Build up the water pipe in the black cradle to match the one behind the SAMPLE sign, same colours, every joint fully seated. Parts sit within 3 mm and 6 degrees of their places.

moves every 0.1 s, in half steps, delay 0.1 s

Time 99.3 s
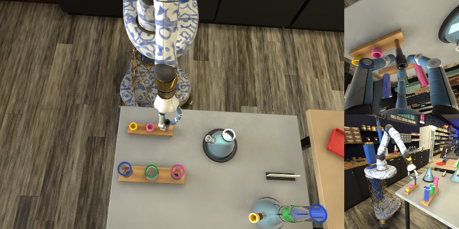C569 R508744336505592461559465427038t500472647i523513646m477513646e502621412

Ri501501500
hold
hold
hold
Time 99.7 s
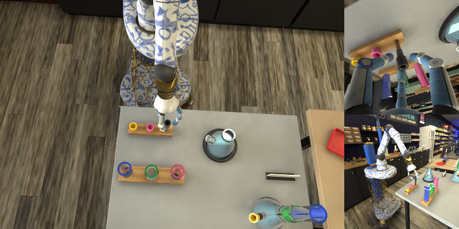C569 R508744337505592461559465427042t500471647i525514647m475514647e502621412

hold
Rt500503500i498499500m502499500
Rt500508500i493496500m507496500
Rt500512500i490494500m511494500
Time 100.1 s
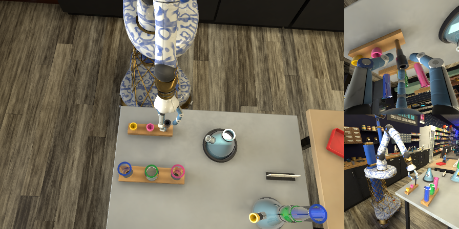C569 R508744337505592461559465427040t500472647i524514647m476514647e502621412

Rt500512500i490494500m511494500
Rt500503499i497498499m504498499
Rt500505497i492495496m507496496
Rt500509494i487492492m512493492
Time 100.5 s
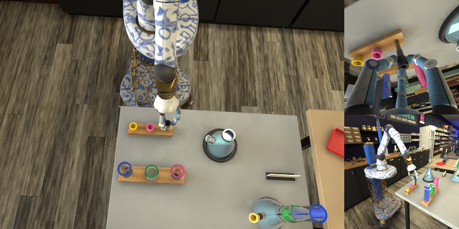C569 R508743337505592461559465427024t500481647i518511647m483510647e502621412

Rt500511495i486492493m513493493
Ri486492493
hold
Ri486492493
Rm512493493
Rt500511495i486491492m513493493
R500496500
R500480500
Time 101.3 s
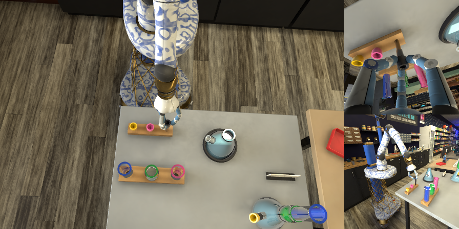C569 R508743337505592461559466427022t500482646i517510646m484509646e502621412

R500462500
R506450495501504492500
R513448487504508482500
R518460484507510474500e477494506
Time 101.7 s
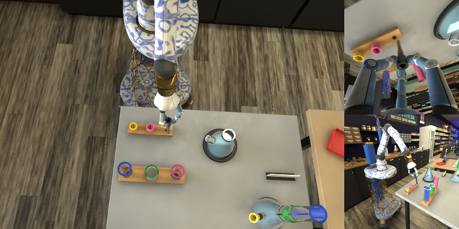C569 R509734335509592461555463425021t500482646i517510646m485508645e501618417

R522476483509510470500
R525484480507512467500
R524488479508512465500
R525488480508512465500i486490492m511494494
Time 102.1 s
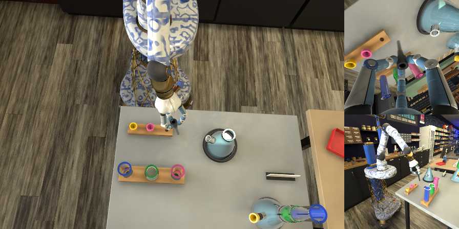C569 R514730332527590465539457419021t500482646i517510646m485508645e496619414

R525488480508512465500
R525488480507512464500
R524488479507512464500
R525488480508512465500
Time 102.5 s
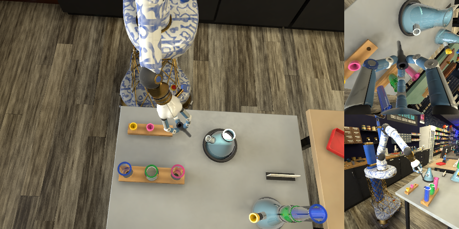C569 R520728327545583467520454413021t500482646i517510646m485508645e490622410

R525488480508512465500
R522490483507510467500
R518490484505510471500
R511494491504506482500i486489492m511495495
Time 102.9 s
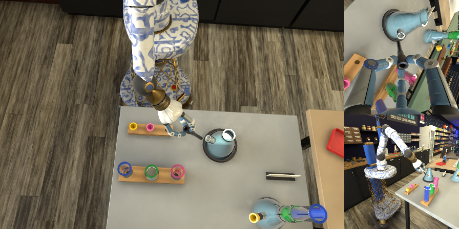C569 R525725323560573467503457410021t500482646i517510646m485508645e486625405

hold
R502500499
R500500500
hold
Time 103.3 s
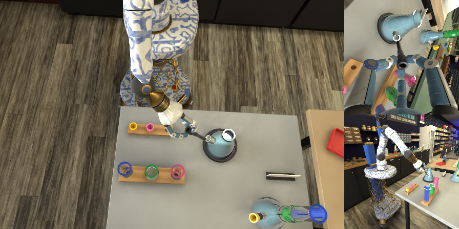C569 R526725323562571467501457410021t500482646i517509646m485509645e485625405

hold
hold
R506508498505494496500
R512516499511490494500
R514520499509492495500
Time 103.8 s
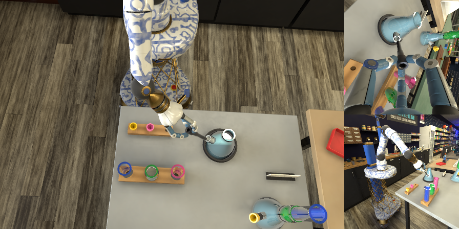C569 R528726323565571472503460408021t500482646i517509646m485509645e485628402

R514516499
R517514499m510495496
R520518499
R527528499
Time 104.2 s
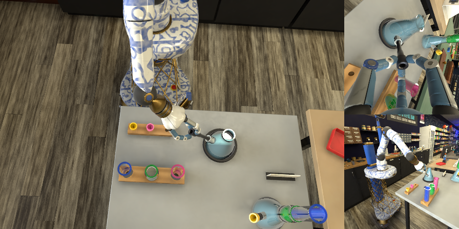C569 R531730323566571474504462408021t500482646i517509646m485509646e485630399

R534534498
R537536499
R533530500
R526526500
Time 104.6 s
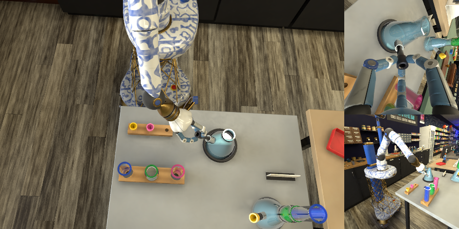C569 R538737322566571474504462408021t500482646i517509646m485509646e487634395

R523522500
R522522498
R522520498
R520518499
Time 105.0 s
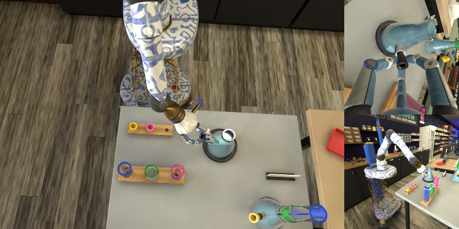C569 R543742322565571474504462408021t500482646i517509646m485509646e488637392

R518516501
R510510500t501512495i485489491m509494495
hold
hold
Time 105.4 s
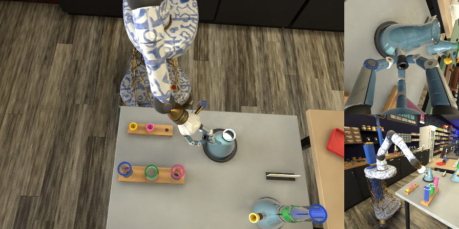C569 R545744322565571473504462408021t500482646i517509646m485509645e489638391

R503502500
Rt501508496i489491494m507496497
R500500500t500503499i496497498m502499499
Rt500499500i501500500m499500500
R500500500t500499500i501501500m499501500
Rt500498500i501501500m499501500
Rt500498500i502501500m498501500
Rt500494500i505503500m495503500
Rt500490500i509505500m490506500
Rt500491500i507504500
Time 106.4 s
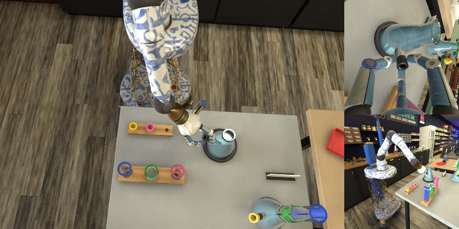C569 R545744322565571474504462408031t500476646i521512646m481511646e489638391

hold
hold
R483484501t500497500i503502500m497502500
R466468502t500495500i504502500m496502500
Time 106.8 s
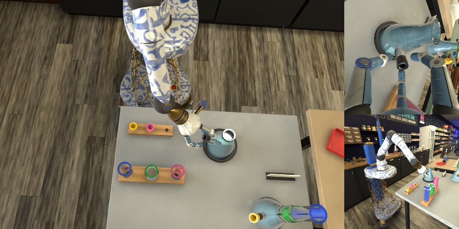C569 R545744322565571474504462408047t500469646i527516646m473516646e488638392

R441460506499496506500
R425466511497492512500
R414484517492488522500i501501500
R409502521490486529500
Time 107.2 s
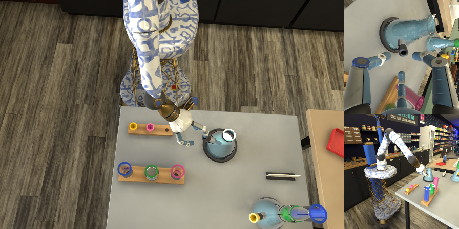C569 R532737324562574474510460409055t500464646i531517646m470517646e486631398

R409514521488484533500
R409518521489484534500
R411518522489484534500e504484518
R411516522489482534500e504486518
